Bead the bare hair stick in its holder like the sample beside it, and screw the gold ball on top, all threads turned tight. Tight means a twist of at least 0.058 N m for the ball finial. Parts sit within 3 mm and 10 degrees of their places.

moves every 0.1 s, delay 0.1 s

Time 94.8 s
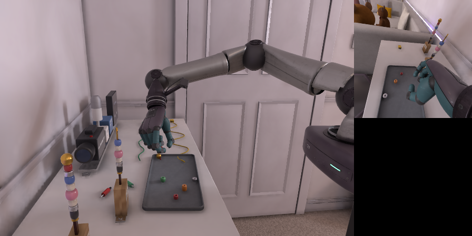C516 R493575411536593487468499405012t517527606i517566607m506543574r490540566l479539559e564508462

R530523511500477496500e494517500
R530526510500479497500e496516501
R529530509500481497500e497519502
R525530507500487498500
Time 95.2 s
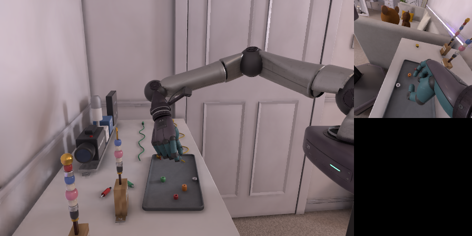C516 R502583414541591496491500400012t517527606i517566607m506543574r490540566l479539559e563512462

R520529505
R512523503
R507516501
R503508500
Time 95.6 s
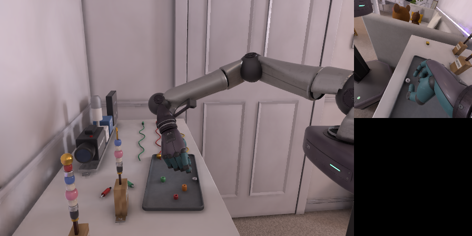C516 R508592416542591499499500400012t517527606i517566607m506543574r490540566l479539559e564517464

hold
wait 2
R503502497
R506505495
R509510493
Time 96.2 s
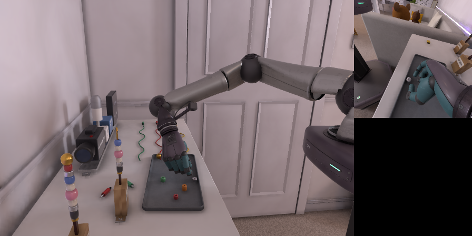C516 R509594416542591499499500400012t517527606i517566607m506543574r490540566l479539559e564518464

R510513493
R508514494
R505513497
R503510498
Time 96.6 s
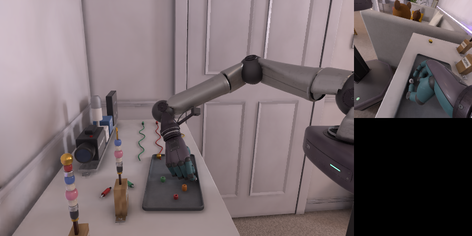C516 R512598414542591499499500400012t517527606i517566607m506543574r490540566l479539559e565520465

R502506499
R501503499
hold
Rt501505500i501495500
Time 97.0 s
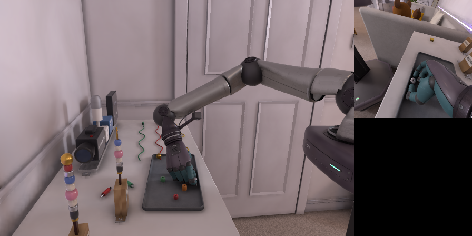C516 R512601413542591499499500400012t517527606i517566607m506543574r490540566l479539559e565521465

hold
hold
Ri500495500
hold
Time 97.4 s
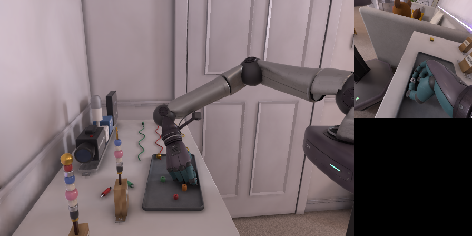C516 R512601413542591500499500400006t518532606i518561607m506543574r490540566l479539559e565521465

Rt499502500i500495500
Rt499499500i500499500
Rt500502498i501498498m500500498r500500498l500501499
Rt500504497i501496497m500500497r500500497l500500497
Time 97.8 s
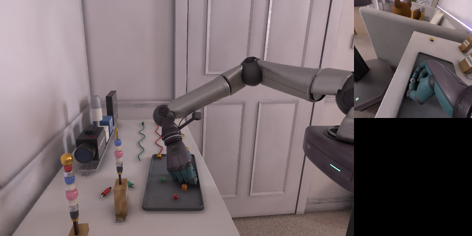C516 R512601413542591499499500400004t518532606i518559608m507543574r490540566l479539559e565521465

Rm500500497
Rt500503499i500496499m500500497r500500497l501500497
Rt500501500i500497499m500500497r500500497
Rm500500497l500501498
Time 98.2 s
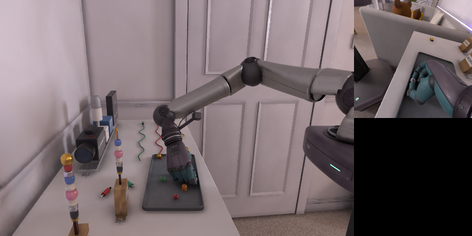C516 R512601413542591499499500400003t518533606i518559608m507543570r490540562l479539555e565521465

Rm500500497r500501498
hold
Rl500501499
R501499500r499501499
R501493500
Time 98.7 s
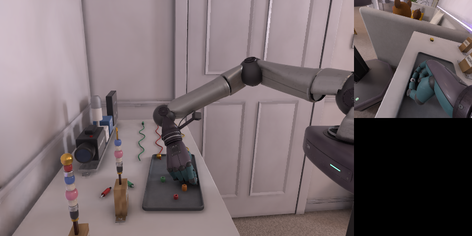C516 R512601413542591499499500400003t518533606i518559608m507543567r491541560l479540554e565521465

R500485499
R496470497500504500500e504486501
R491458494500509500500e506480501
R486452492500515500500e510476502
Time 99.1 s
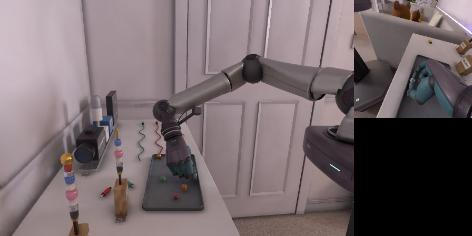C516 R511595413542591498497500400003t518533606i518559608m507543567r490541559l478541554e565519465

R482452490500520500500e510475501
R480457488500522500500e511477501
R480462487500523500500
R480466488500523500500
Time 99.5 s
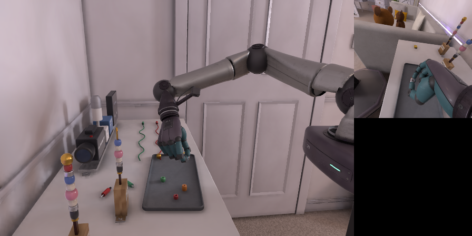C516 R505579409541591489474500403003t518533606i518559608m507543567r490541559l478541554e569510465

R480468488500524500500
R480470488500524500500
R480471488500524500500
R481472488500523500500
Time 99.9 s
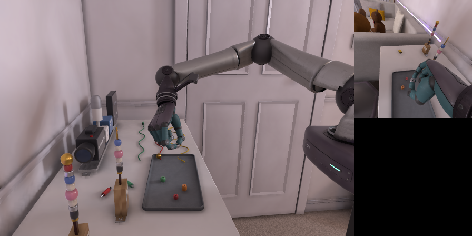C516 R497568405536591478448500415003t518533606i518559608m507543567r490541559l478541554e572502465

R480473487500523501500
R480474486500523501500
R478474486500524501500e506475491
R477474485500524500500
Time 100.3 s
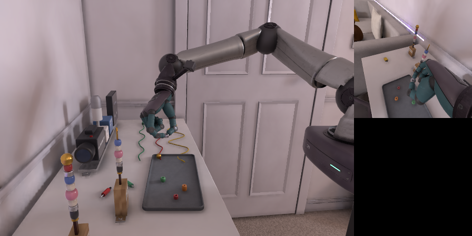C516 R490559400529591469427500432003t518533606i518559608m507543567r490541559l478541554e575493462

R475474484500523500500
R473474482500523500500
R470474480500523501500
R467475478500522501500
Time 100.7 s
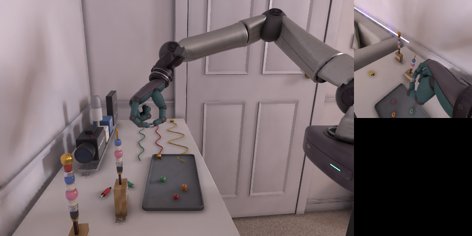C516 R480550395520591463411501455003t518533606i518559608m507543567r490541559l478541554e575483457

R464479477500519501500
R466486478500512501500
R470493481500506501500
R478498486
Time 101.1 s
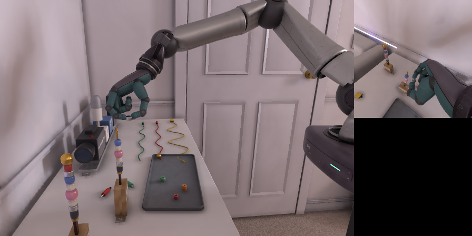C516 R466544386511591459403500475003t518533606i518559608m507543567r490541559l478541554e567474444

R486500491500501500500
R493501495
hold
hold
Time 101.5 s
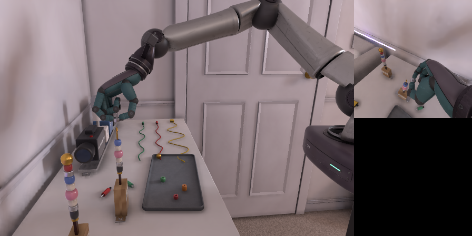C516 R462544384511591459403500475003t518533606i518559608m507543567r490541559l478541554e564475442

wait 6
R502499497
R503499494
R504499490
R504500489
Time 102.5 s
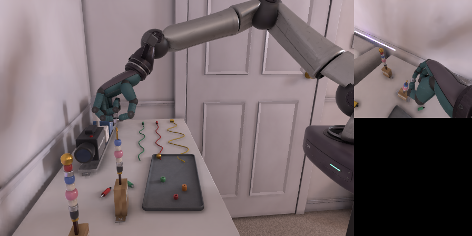C516 R462544383511591459403500475003t518533606i518559608m507543567r490541559l478541554e563475442

R504502490
R503504493
R502505497
R501505499
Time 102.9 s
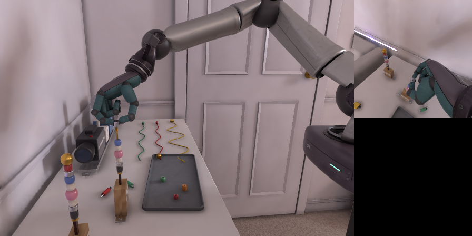C516 R463545379511591459403500475003t518533606i518559608m507543567r490541559l478541554e563474440

R501505500
R501504500
hold
R501501500
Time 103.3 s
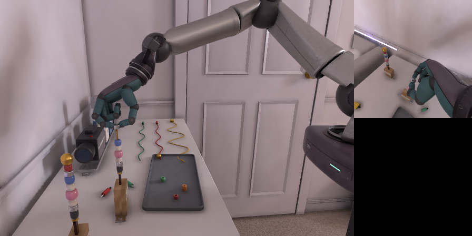C516 R463547379510591459403500475003t518533606i518559608m507543567r490541559l478541554e563475441

hold
hold
hold
R501502500
R501506500
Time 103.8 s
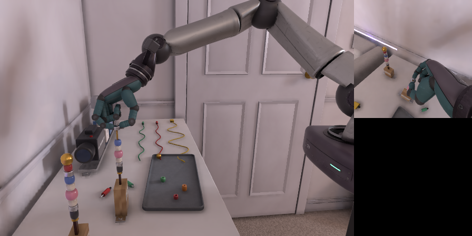C516 R463547379510591459403500475003t518533606i518559608m507543567r490541559l478541554e562475441

R501511500
R501514500
R501513500
R501509500t499501499
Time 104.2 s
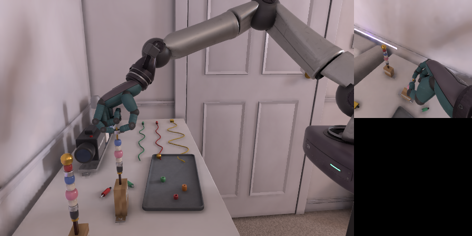C516 R463550379511591459403500475003t518533606i518559608m507543567r490541559l478541554e562476441

R501504500t499500500i500499500
Rt500499500i500501500
R501500500t501496501i500503500
Rt500495500i499505499
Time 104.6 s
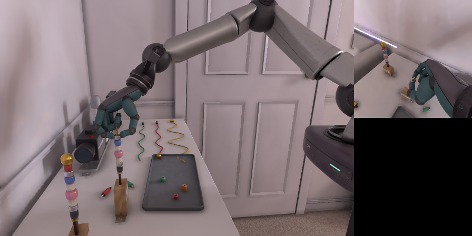C516 R463553379511591459403500475004t518532606i518560608m507543567r490541559l478541554e561477441

Rt499493500i499508500m500500503r500500502l500500502
Rt499496500m500500505r500498503l500500503
Rm500500506r500498504
Ri500501500
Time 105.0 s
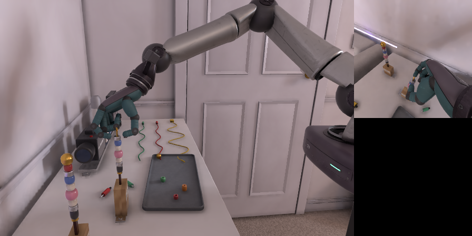C516 R463553379511591459403500475015t517526607i517568608m507543571r490540562l478541556e561477441

Rr500500502l500500502
Rr500500502
Rm500500501
Rr500500502l500499501
Rr500501501
R501499501t500502500r500501501l501499501
R500499505t500503499i500497499m500500499r500501500
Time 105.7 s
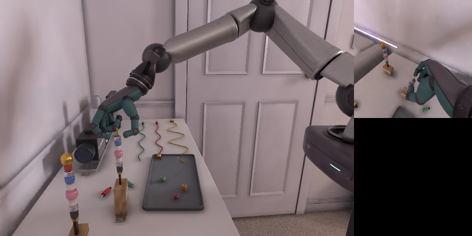C516 R463553379510591459403500475015t517526607i517568608m507543574r490540566l478540559e561477441

R499499512t500502500i500497500m499500500l501499501
R500501522t500502499i500498499
R504505530500501500500t500499500i500500501e510511518
R516513533500502500500t500501499i500498499l500500499
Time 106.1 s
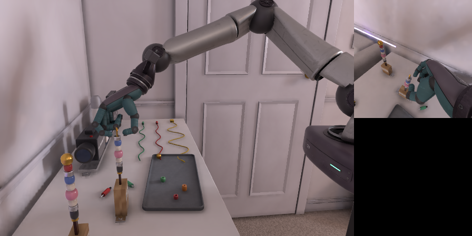C516 R463554385510591459403500476011t518528606i517566607m506543574r490540566l479539560e562479445

R528521530500504500500t500499500i500500501l501500500
R540529523500505500500t500502500i500497499m500500499l500500499
R546535517500506500500t500500501i500500501m501500500l500500501
R549538511500506500500
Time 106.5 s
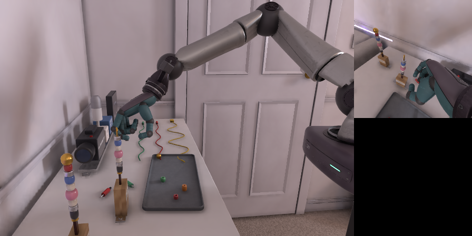C516 R472561394508591459402500480010t518529606i517565608m506543574r490540566l479539559e569479450

R550539507500507500500i500501500
R548541503500506500500
R546542501500506500500
R539542499500505500500
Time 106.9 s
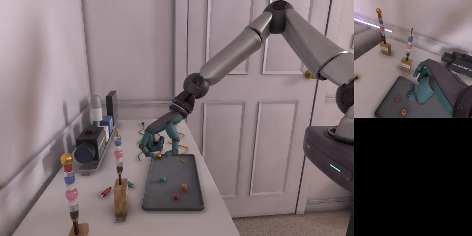C516 R489575396505591458401500488011t517529607i518566608m507543574r490540566l478539560e578478454

R531539497
R520535495
R512529495
R506521495
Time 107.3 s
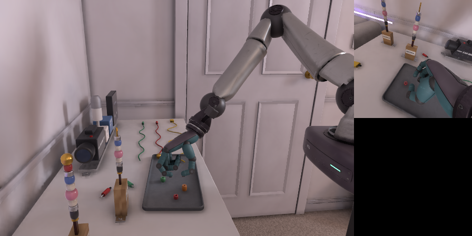C516 R499590395503590458400500491011t517528607i518566608m507543574r490540566l478539560e576482456

R503514497
hold
hold
hold
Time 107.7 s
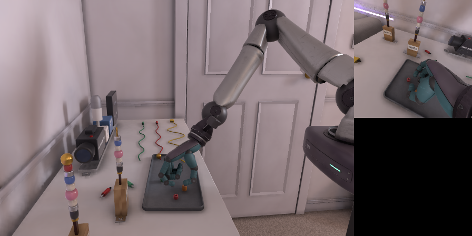C516 R500593394504591458400500491011t517528607i518566608m507543574r490540566l478539560e574484456

hold
R499502497
R497505494
R495510491
R495513490
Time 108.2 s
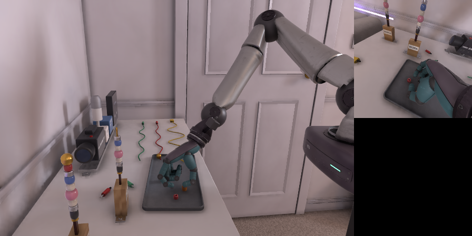C516 R499595393504591458400500491011t517528607i518566608m507543574r490540566l478539560e573484456

R497514492
R499513494
R500510498
R500506499
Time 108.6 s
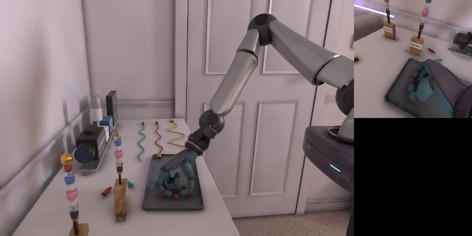C516 R497599390504591458400500491011t517528607i518566608m507543574r490540566l478539560e567487454

hold
R501501500
hold
Rt500505500i500495500
hold
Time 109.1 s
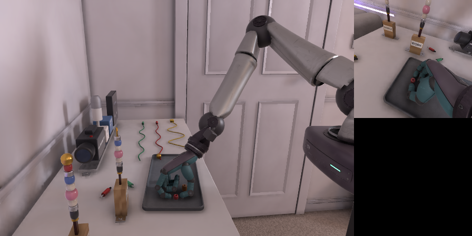C516 R497601390504591458400500491011t518529607i518566608m507543574r490540566l478539560e566488455

Ri501495500
Ri501495500
Rt500501500i501495500
Rt500498500i501495500
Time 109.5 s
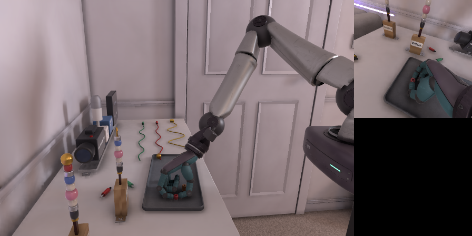C516 R497601390504591458400500491003t518533607i518559608m507543574r490540566l478539560e566488454

Rt500499499i500499499l500500499
Rt500503498i500498498m500500497r500500498l501500497
Rt500502499i500500499r500500497
Rt500503499i500498499m500500497
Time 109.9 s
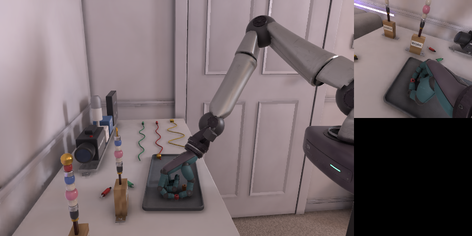C516 R497601390504591458400500491003t518533606i519558607m507543573r490540565l479539558e566488454

Rm500500497r500500497l500500497
Ri500497499m500500497r500500497
Rl500501498
Rm500501498r500501498l500501499
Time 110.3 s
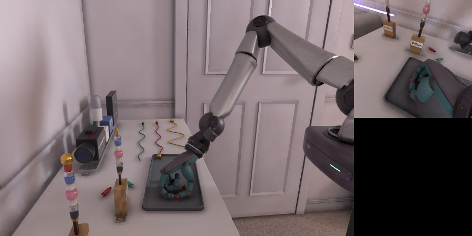C516 R497601390504591458400500491002t518534606i518558608m507543568r490540561l479539555e566488455

R500496500
R500491500
R499479499
R497466499
R493452498500498500500
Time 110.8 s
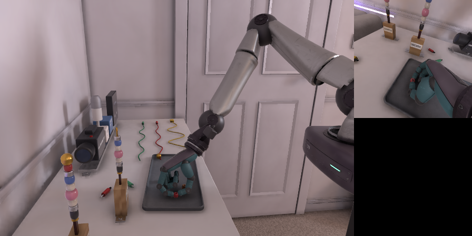C516 R497598390504591458400500491002t518534606i518558608m507544567r490541560l478540554e567486454

R488444497500497500500
R482439496500495500500
R477439495500494500500
R474439494500494500500
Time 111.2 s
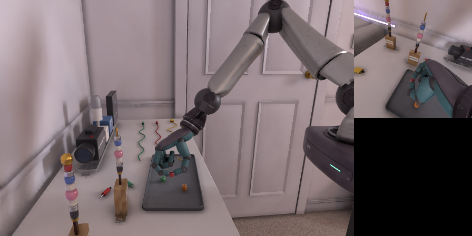C516 R492578389505591458401500488002t518534606i518558608m507544567r490541560l478540554e576474450

R471441494500494500500
R468443493500494500500
R465446492500494500500
R463451492499494500500e483503493
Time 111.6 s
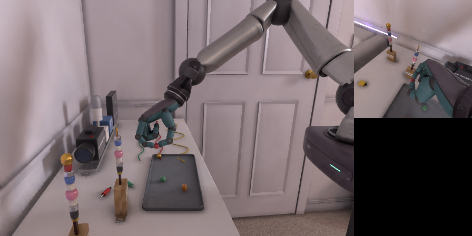C516 R483560388508591459402500481002t518534606i518558608m507544567r490541560l478540554e577471448

R462459492e478506492
R464471493499497500500e476509492
R467483493e475510490
R474493494e478510491
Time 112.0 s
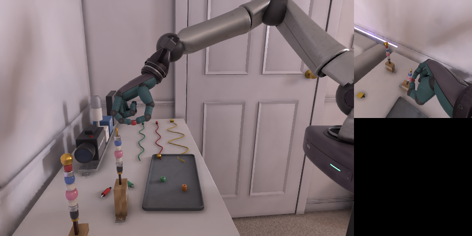C516 R470545385510591459403500476002t518534606i518558608m507544567r490541560l478540554e570472445

R482499496e484508494
R489501498e490505497
Re495502498
hold
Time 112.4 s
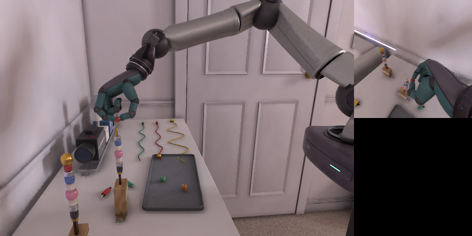C516 R462544384511590459403500475002t518534606i518558608m507544567r490541560l478540554e563475442

hold
hold
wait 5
R502499497
R503499494
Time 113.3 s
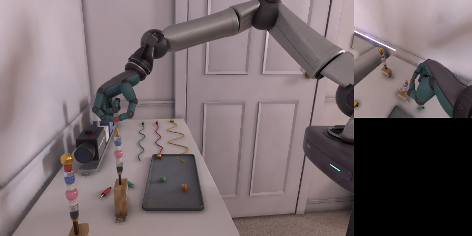C516 R462544384511590459403500475002t518534606i518558608m507544567r490541560l478540554e563475442

R504499490
R504500488
R503501490
R502504494
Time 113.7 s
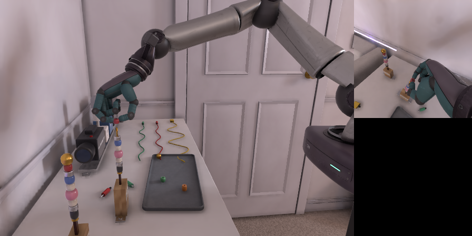C516 R463544380511590459403500475002t518534606i518558608m507544567r490541560l478540554e563474441

R502505498
R502506499
R501505499
R501504500
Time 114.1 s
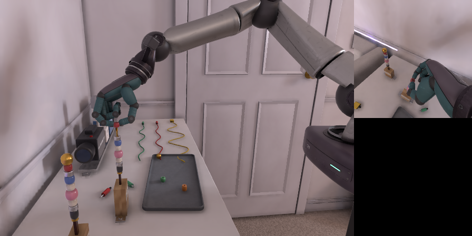C516 R463546379511590459403500475002t518534606i518558608m507544567r490541560l478540554e563474440

hold
R501501500
R501500500
hold
Rt500501500i501496498
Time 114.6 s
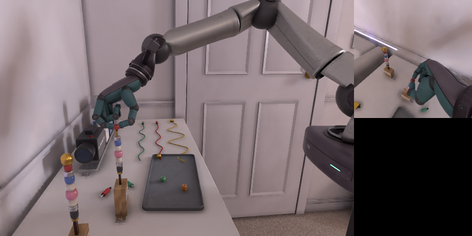C516 R463547379511590459403500475002t518534606i518558608m507544567r490541560l478540554e562475441

hold
R501503500
R501507500
R501510500
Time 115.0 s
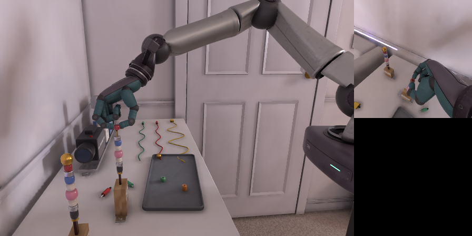C516 R463547379511590459403500475003t518533607i519557608m507544567r490541560l478540554e562475441

R501509500i500498498
R501506500t500501500i500499500
Rt500499500i500501500
Rt500496500i500503500
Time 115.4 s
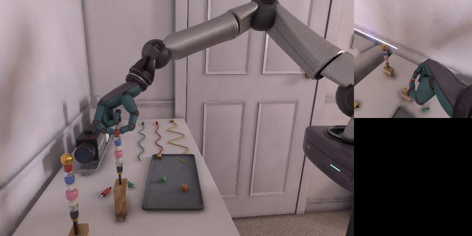C516 R463551379511590459403500475003t518533607i518558608m507544567r490541560l478540554e561476441

Rt500495500i500505499
Rt500491501i499510500m500499503r500500502l500500502
Rt500495500i499508500m500499505r500499504
Rt499498499m499500505r500499505
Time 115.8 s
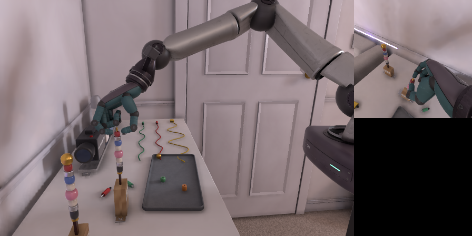C516 R463551379511590459403500475011t518528607i518563607m507544568r490541560l478540555e561476441

Rm499500504l500500502
Rr500500502
Rr500500501l500500502
Rr500500501
hold
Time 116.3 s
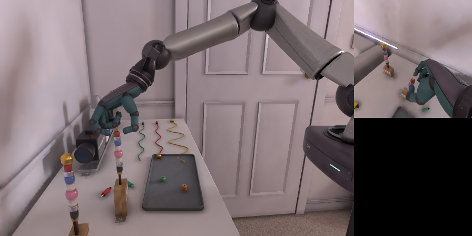C516 R463551379511590459403500475015t517525606i517568607m506543574r490540566l478540558e561476441

Rl501499501
R501499501l501499501
R500499506
R498499513
R497500526501499501500e503511513
R498502539503497501500e506515519
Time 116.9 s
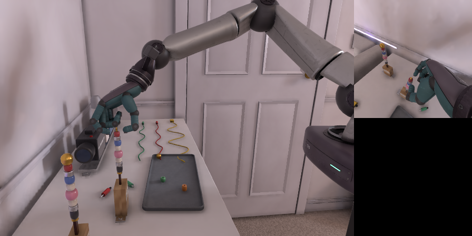C516 R462551382511590459403500475015t517525606i517568607m506543574r490540566l479539559e562477442

R502507550505494502500
R506511556507490502500
R511516558508487503500
R514519557509485504500
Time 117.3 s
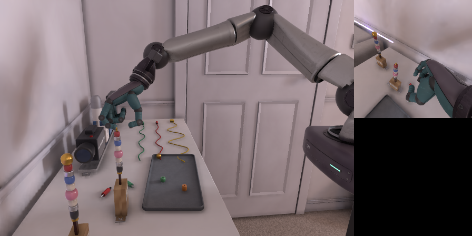C516 R463553399512593466405500467015t517525606i517568607m506543574r490540566l479539559e565482449

R517522556510484505500
R518523555511483505500
R519524554511483506500
R519525554511483507500e516524522
